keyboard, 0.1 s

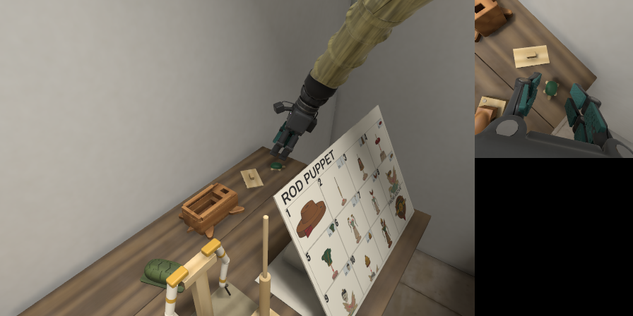R 112 505 787, -41 91 11, 23 -1 97, 56. Camera 587, -2 57 82, 100 4 0

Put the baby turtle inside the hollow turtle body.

> f3 x30
